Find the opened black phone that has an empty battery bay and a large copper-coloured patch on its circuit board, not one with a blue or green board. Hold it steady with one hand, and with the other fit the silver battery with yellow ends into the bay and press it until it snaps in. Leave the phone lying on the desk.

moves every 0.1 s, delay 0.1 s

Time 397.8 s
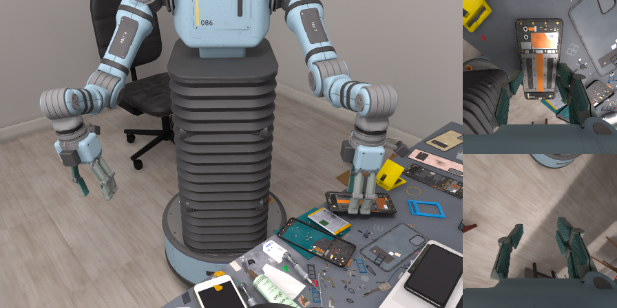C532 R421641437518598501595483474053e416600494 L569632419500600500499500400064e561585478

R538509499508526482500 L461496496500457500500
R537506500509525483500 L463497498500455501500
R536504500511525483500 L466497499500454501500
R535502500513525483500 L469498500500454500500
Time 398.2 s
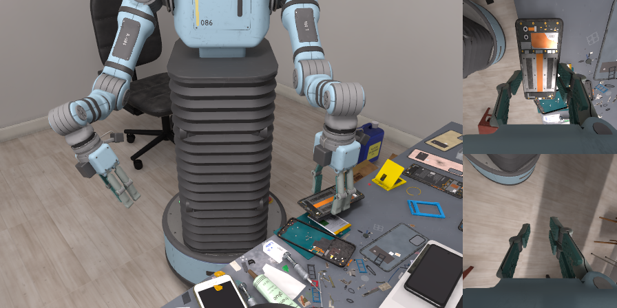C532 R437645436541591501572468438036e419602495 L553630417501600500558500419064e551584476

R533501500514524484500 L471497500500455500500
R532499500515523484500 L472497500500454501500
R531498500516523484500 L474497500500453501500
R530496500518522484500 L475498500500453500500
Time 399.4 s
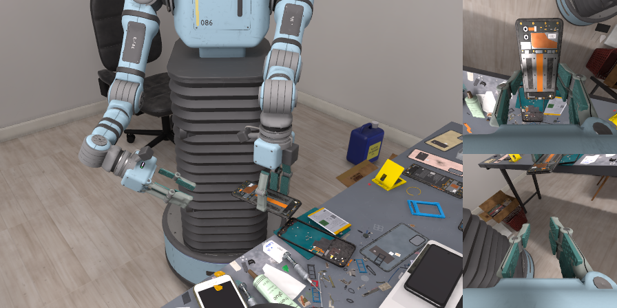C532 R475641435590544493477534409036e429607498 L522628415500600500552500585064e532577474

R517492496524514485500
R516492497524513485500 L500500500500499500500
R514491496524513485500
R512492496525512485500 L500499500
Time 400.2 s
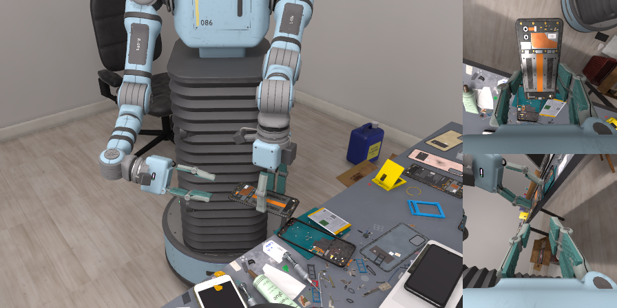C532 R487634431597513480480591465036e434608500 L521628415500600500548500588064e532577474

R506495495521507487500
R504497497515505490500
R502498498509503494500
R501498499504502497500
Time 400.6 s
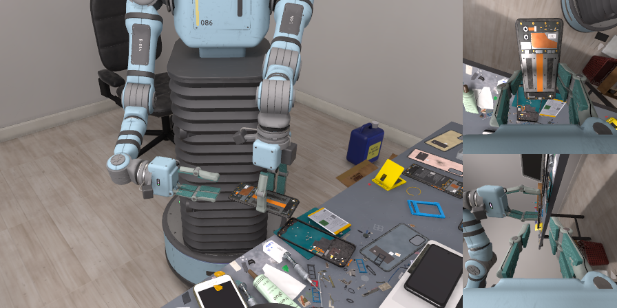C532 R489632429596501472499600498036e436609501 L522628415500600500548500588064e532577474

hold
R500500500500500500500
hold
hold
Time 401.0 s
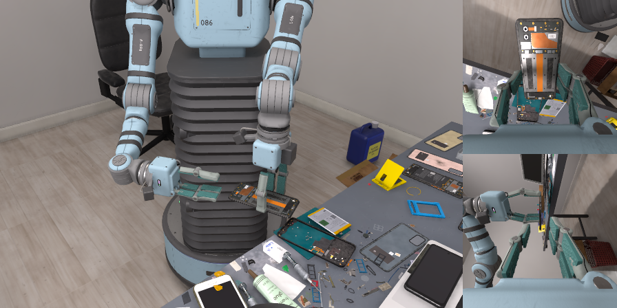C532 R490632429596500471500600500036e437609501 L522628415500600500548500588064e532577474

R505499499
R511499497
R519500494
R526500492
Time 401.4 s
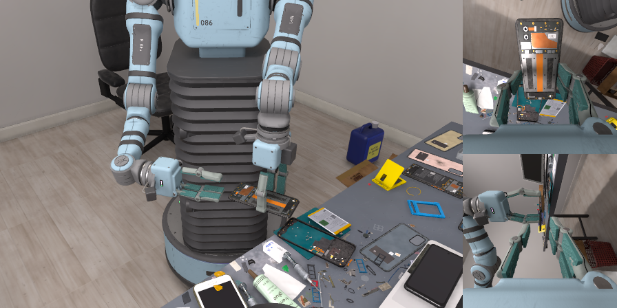C532 R492632428596500471500600500036e438609501 L521628415500600500548500588064e532577474

R527500492
R524500493500500501490
R517500495
R509500497
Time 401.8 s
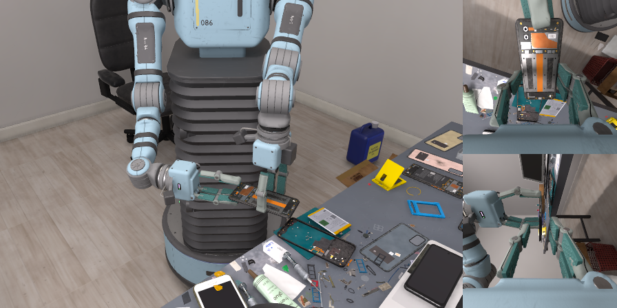C532 R504632425596500472500600500032e446606495 L522628415500600500548500588064e532577474

hold
R501500500
R500500500
R500500500500500500474
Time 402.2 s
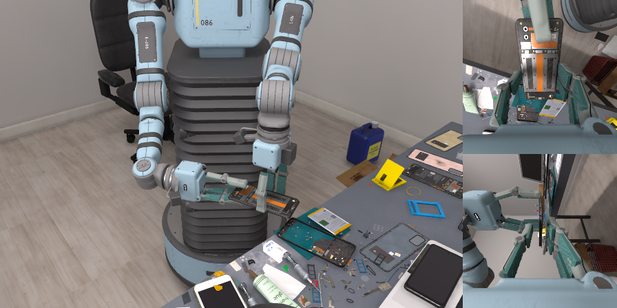C532 R505632424596500472500600500026e446606495 L521628415500600500548500588064e532577474

hold
hold
hold
hold
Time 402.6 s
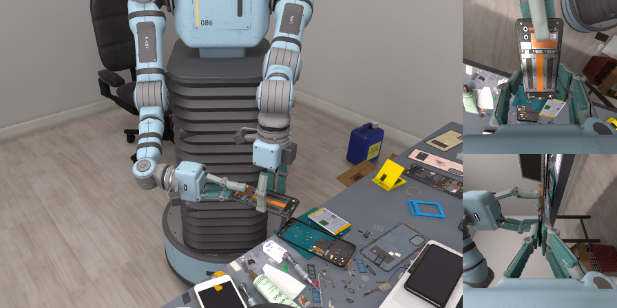C532 R505632424596500472500600500005e447606495 L521628415500600500548500588064e532577474

hold
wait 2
L500500500500500500525
hold
hold
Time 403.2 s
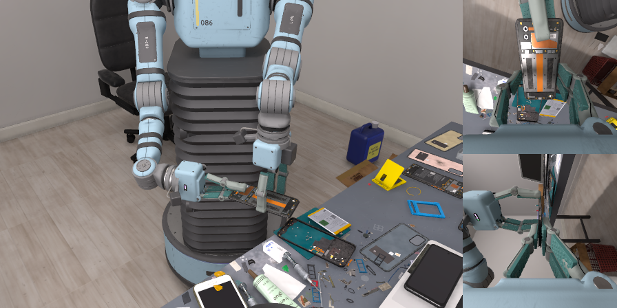C532 R505632424596500472500600500004e447606495 L521628415500600500548500588071e532577474

hold
L500500501
hold
hold
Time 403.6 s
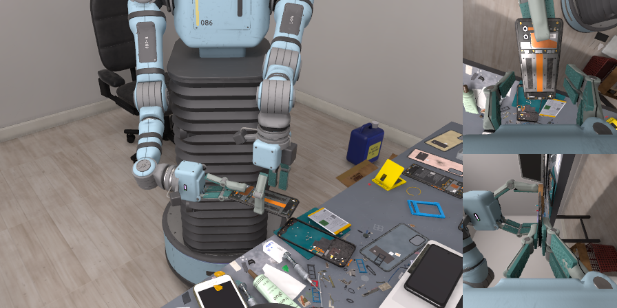C532 R505632424596500472500600500004e446606495 L522628415500600500548500588090e532577474

hold
L500497500
L500493500
R497499501 L505489499500496500500
R493499502 L513486498500490500500
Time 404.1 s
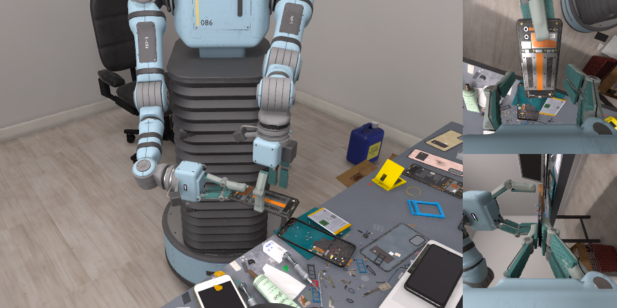C532 R505632424596500472500600500004e446606495 L522625415500600500546500589090e532576473

R487499503 L525488495500480500500
R479499505 L539492492500470500500
R473500506 L547498490500462500500
R471500506 L548505490500457502500
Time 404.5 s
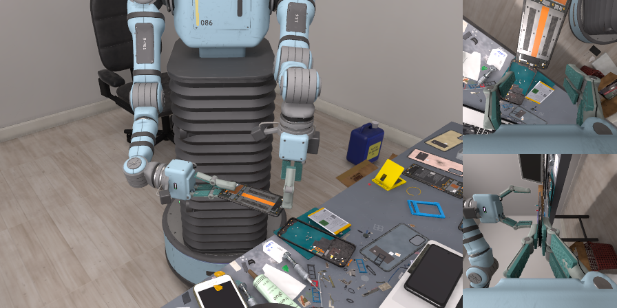C532 R498632426596501471499600500004e443607497 L535622412500600500513500599090e538575472

R476500506 L541510491499457503500
R483499504 L534514492498458504500
R491499503 L526515494497466504500
R496500501 L517512497498477503500
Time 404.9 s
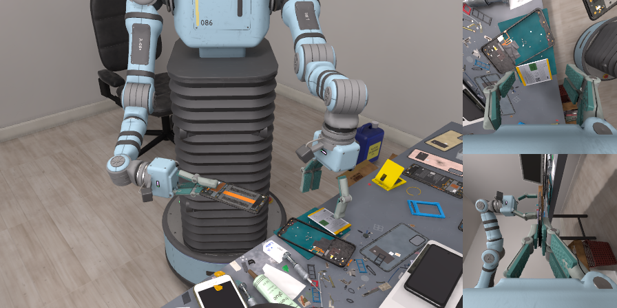C532 R489632428596501471499600500004e436608500 L551627409495600498452500588090e551573470

L509507498499486501500
R500499500
L500500500499500500500
hold
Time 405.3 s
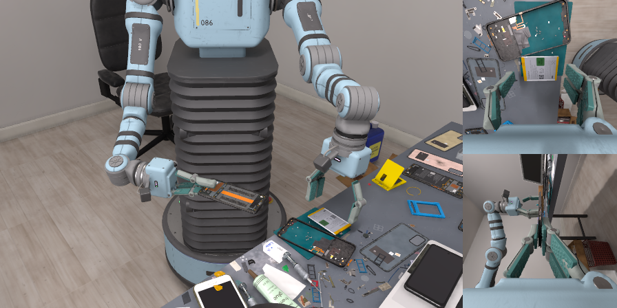C532 R488632428596500472500600500004e436608500 L555629408493600495438500578090e554574471

hold
hold
L499504500499499501496
L499509500
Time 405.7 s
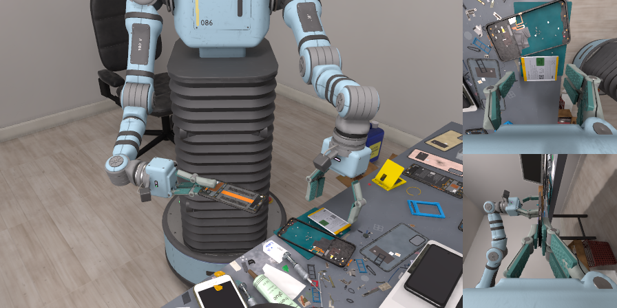C532 R488632428596500472500600500004e436608500 L555630408493600494438500578090e554575471

L500514500499499501500
L500516500499499502500
L499513500
L499507499
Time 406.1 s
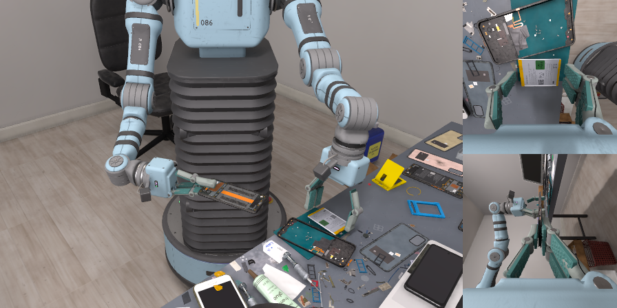C532 R488632428596500472500600500004e436608500 L555636408491599493437499577086e555576472

L500502499
hold
hold
hold
L500500501500500500484
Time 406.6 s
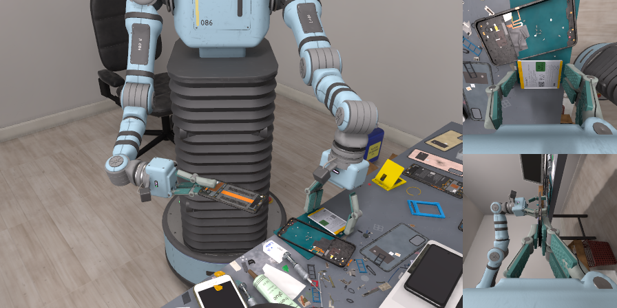C532 R488632428596500472500600500004e436608500 L555637408491599493437500577086e555576472

hold
hold
hold
hold
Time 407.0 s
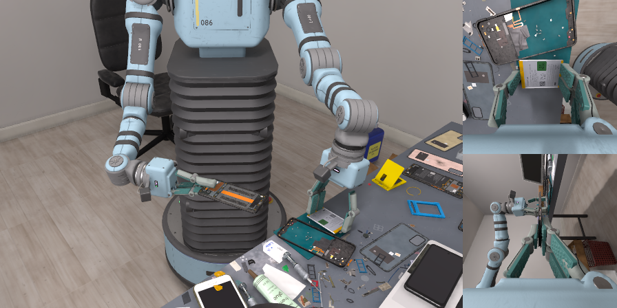C532 R488632428596500472500600500004e436608500 L555636408491599493437500577070e555576472

hold
L500498500
L500494500
L500494500
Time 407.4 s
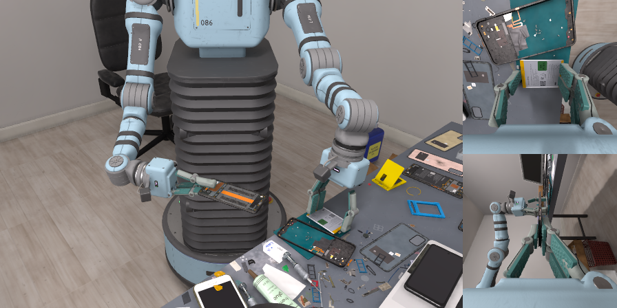C532 R488632428596500472500600500004e436608500 L555635408491599493437499577070e555576472

L500497500500500500518
L499499501
L498499502
hold
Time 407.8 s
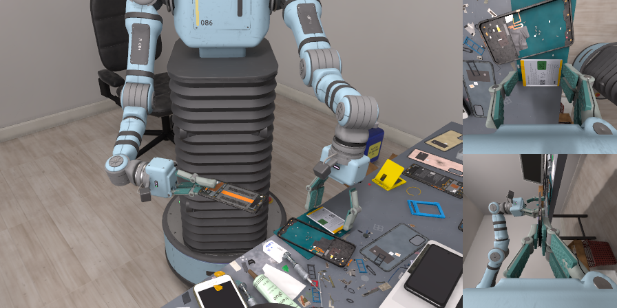C532 R488632428596500472500600500004e436608500 L554634408491599493437500577088e555577472

hold
hold
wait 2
L500502500500500499495
L500504501500501499500
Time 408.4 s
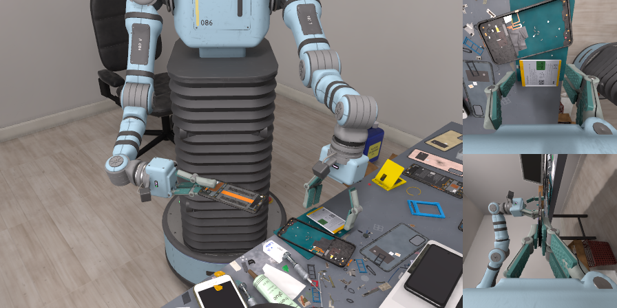C532 R488632428596500472500600500004e436608500 L554634408491599493437500577088e555577472

L499505501
L500506501
L500505500
L500503500
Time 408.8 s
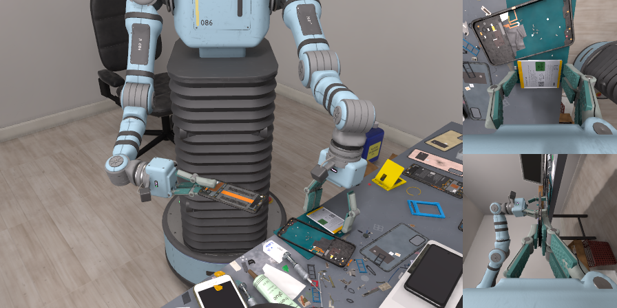C532 R488632428596500472500600500004e436608500 L554637409491599493437500578083e554577472

L500501500500500499500
hold
L500500500500500500500
hold
hold
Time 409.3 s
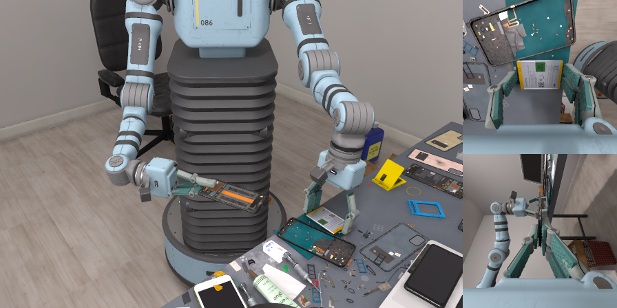C532 R488632428596500472500600500004e436608500 L554638408492599493437500578083e554577472

hold
L500500500500500500487
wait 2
L500500500
hold
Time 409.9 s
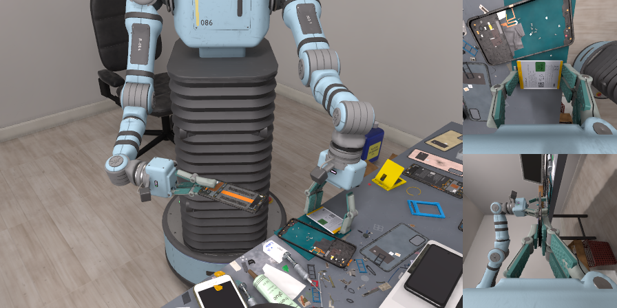C532 R488632428596500472500600500004e436608500 L554637409492599494437500578076e554577472

hold
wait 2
L500497500
L500493500
L499488501500503500500
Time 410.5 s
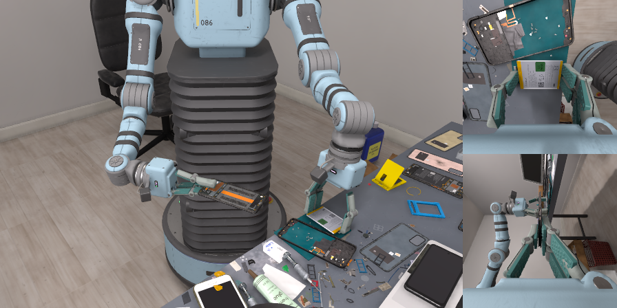C532 R488632428596500472500600500004e436608500 L554637408492599493437500578076e554577472

L497484501500508499500
L492483501501518498500
L489485501501527497500
L486487501501537497500
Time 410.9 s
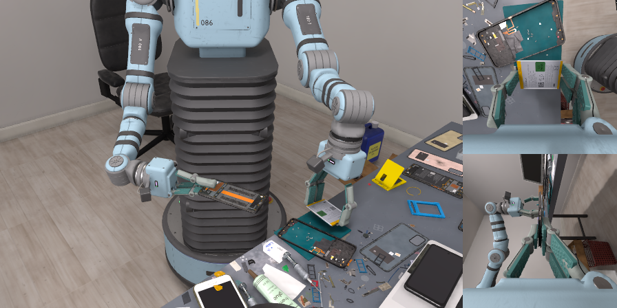C532 R488632428596500472500600500004e436608500 L552630409493600495454501589076e552575471

R501500500 L483489501500543497500
R505500499 L482490502500545496500
R510499498 L482490502500545496500
R517499497 L482491502501545497500
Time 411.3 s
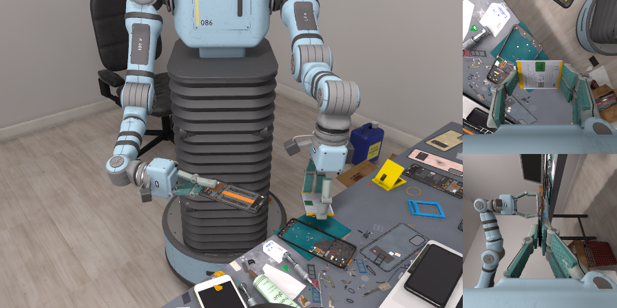C532 R489632428596500472500600500004e436608499 L546626409496600498507502600076e548573470

R525500495 L480492501500546497500
R528500494 L480494501500544498500
R527500494 L479495502500545500500
R521499496 L479495502500545500500
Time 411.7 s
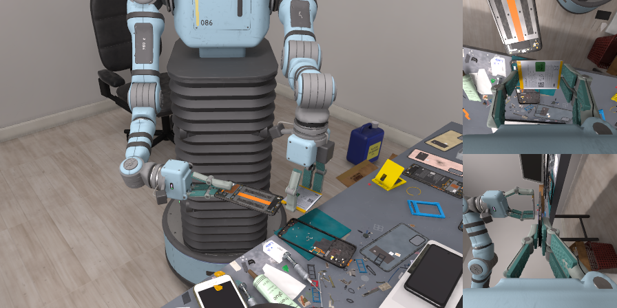C532 R500632425596500472500600500004e444606496 L536623409500600500574500567076e540570469

R514500498 L477496502500546500500
R506500499 L478496501500545500500
L478495501500545500500
L479496501500542501500
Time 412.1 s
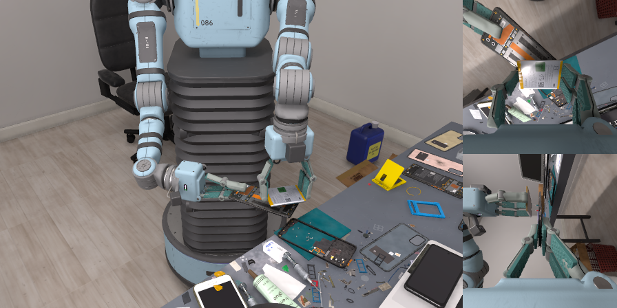C532 R506632424596500472500600500004e447606495 L527621410500600500600500505076e535568469

L482497501500537501500
L487497501500526500500
L492498501500516500500
L496499501500508500500
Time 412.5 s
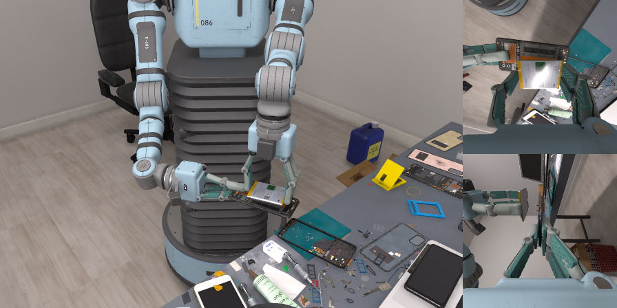C532 R505632424596500472500600500004e447606495 L520620410500600500592500460076e532565469

L499499500500503500500
hold
hold
L502502503
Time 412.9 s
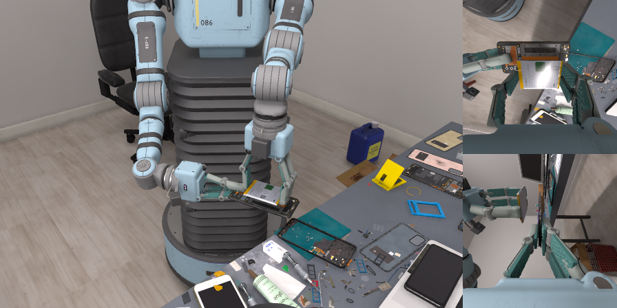C532 R505632424596500472500600500004e447606495 L519620410500600500588500453076e531565469

L504506506
L506510509
L507513511
L505513509
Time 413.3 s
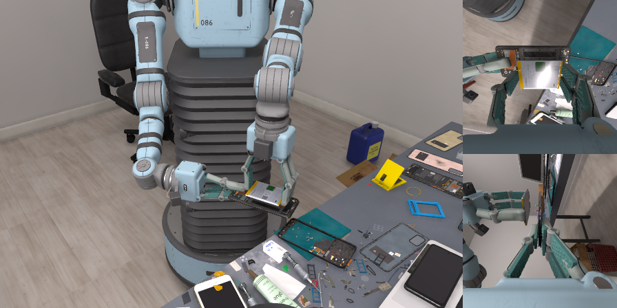C532 R505632424596500472500600500004e446606495 L521622412500600500588500453076e532571471

L502510505
L501507502
L500504500
L500502500
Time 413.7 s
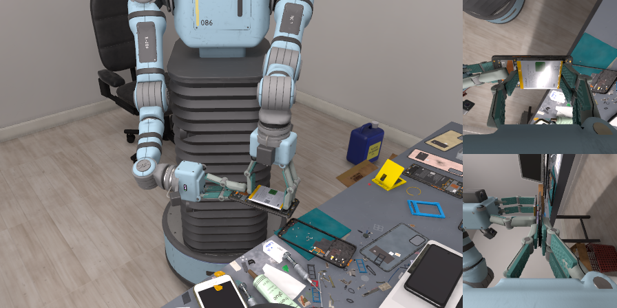C532 R505632424596500472500600500004e446606495 L522627415500600500588500453076e532577474

L500500500500500500510
L500500501500500500507
hold
hold
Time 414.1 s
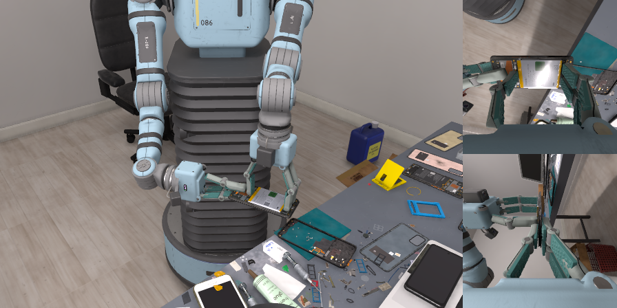C532 R505632424596500472500600500004e447606495 L522627415500600500588500453083e532577474

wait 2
L500496500
L501493501499500502460
L503489503498499509460
L505487505496498516460
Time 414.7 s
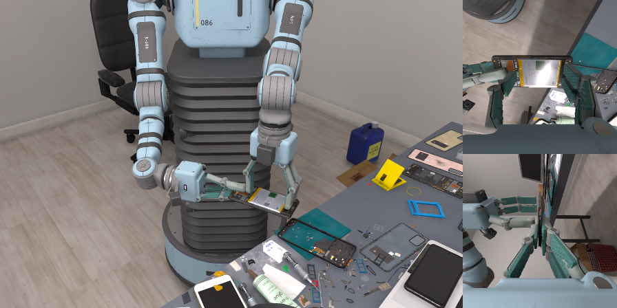C532 R505632424596500472500600500004e446606495 L522625415497600499588502453080e533579475

L508488509494497524460
L511491512493495530500
L512493514492492533500
L512495514492490533500
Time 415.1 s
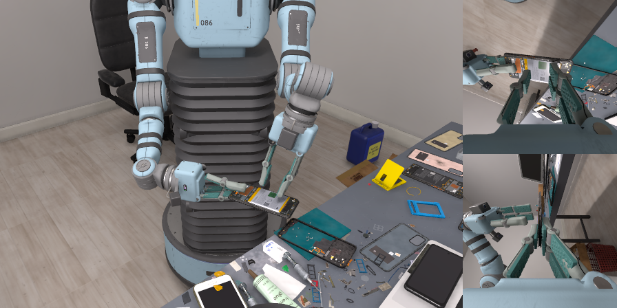C532 R505632424596500472500600500004e446606495 L526620419462592487586530457034e550594483

L512498515493488533500
L511500516494486534500
L511502517495484532500
L510503517495483531500
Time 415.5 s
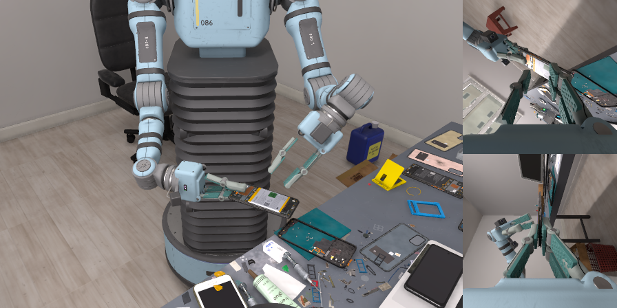C532 R505632424596500472500600500004e446606495 L530620424432567470573559466034e566603498

L509505516497481532500
L507507513499479531500
L504511508500478529500
L502515504502478528500
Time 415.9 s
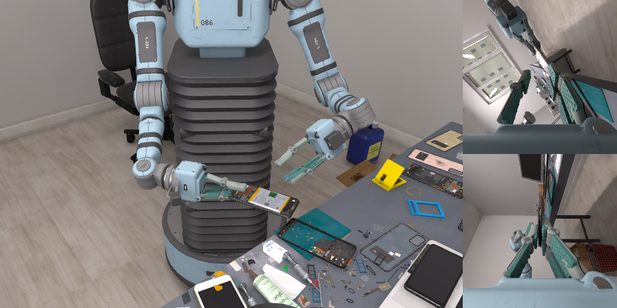C532 R505632424596500472500600500004e446606495 L534622431422527444544588481034e576612526

L499517502504478528500
L497517499506478526500
L494515493506482521500
L489512486505487515500
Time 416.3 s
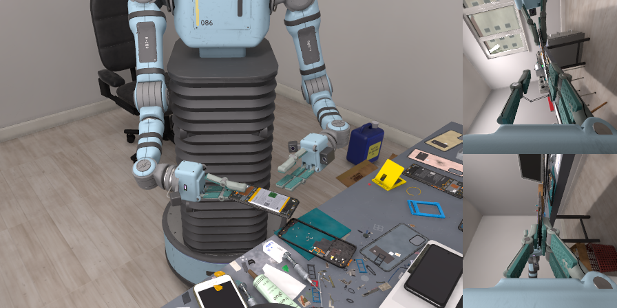C532 R505632424596501472500600500004e446606495 L533628432435505424515599494034e567615535

L484507478503492508500
L482502473502497503500
L483500474
L485500478
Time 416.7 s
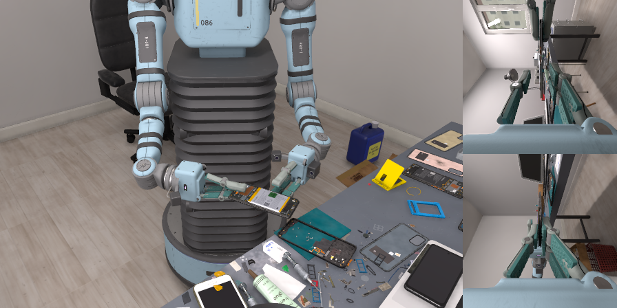C532 R505632424596501471500600500004e447606495 L527631423445499417500600499034e556617529

L489500484
L494500491500500499466
hold
hold
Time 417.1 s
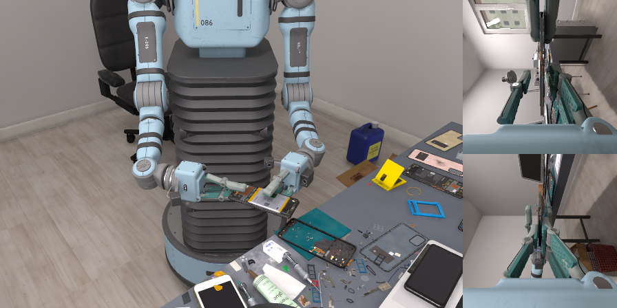C532 R505632424596500472500600500004e447606495 L522631416445499417500600499025e552616522

hold
L500499500
hold
hold
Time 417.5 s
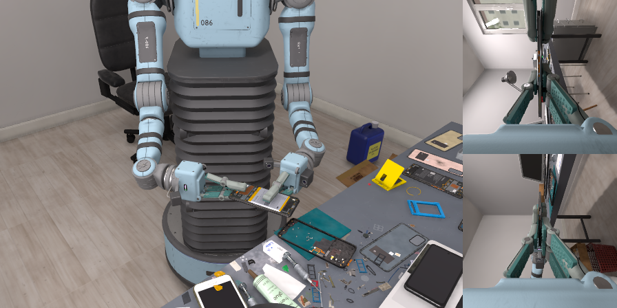C532 R505632424596500472500600500004e447605495 L522631416445500417501600500005e552616522

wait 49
L500500500500500500500
hold
hold
hold
hold
hold
hold
hold
L500500500500500500529
hold
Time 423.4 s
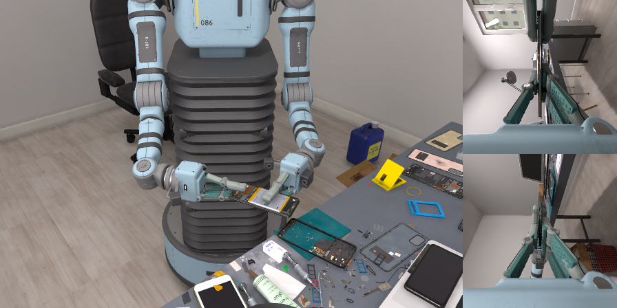C532 R505632424596500472500600500004e447606495 L522632415444500417501600500006e552616522

hold
hold
hold
hold
L501499502
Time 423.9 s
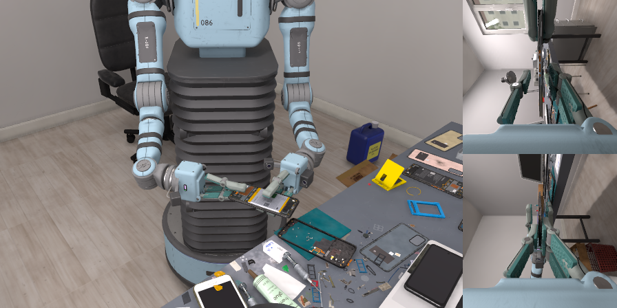C532 R505632424596501472500600500004e446606495 L522632415445500417501600500034e552616521

L504499506500500501500
L508499512
L514499522
L519499529
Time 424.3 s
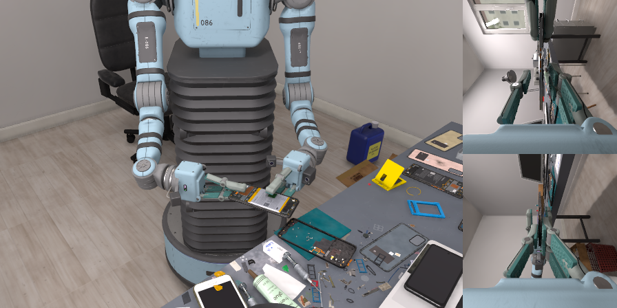C532 R505632424596500472500600500004e446606495 L525631419445500417500600500034e553617524

L520497529500502500500
L517494525501506499500
L512490516504511497500
L507485508507516495500
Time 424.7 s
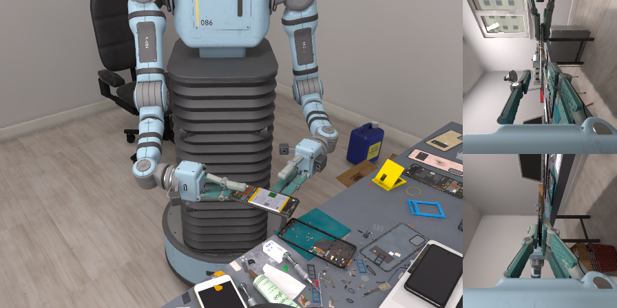C532 R505632424596500472500600500004e446606495 L533629431438505422503600504034e566616536

R500499500 L504482502510518493500
L502482499513518491500
L499484495517517488500
L497487491520515485500
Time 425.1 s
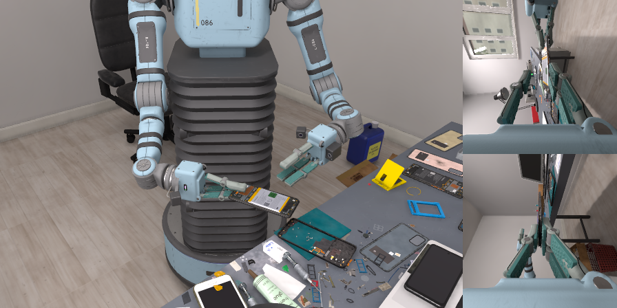C532 R505632424596501472500600500004e447606495 L534622431422527443519596520034e576611524

L494490488522511483500
L492492485523507481540
L490494483524503479540
L489495483524499477540
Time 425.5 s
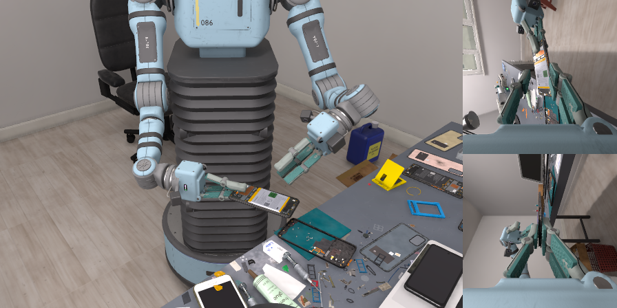C532 R505632424596501471499600500004e447606495 L531619426427558465543580543039e572606506

L488497484524495474536
L488500486523491472500
L487503487520487470500
L487506488517484469500
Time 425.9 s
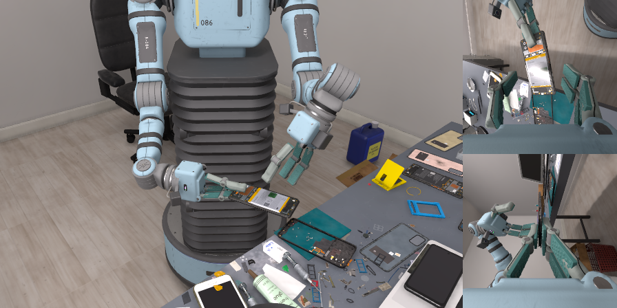C532 R505632424596501471500600500004e447606495 L526619419463592489560533573082e547590480

L488509490513483471500
L491511492509485476500
L494514495504490484500
L497515497501496492500
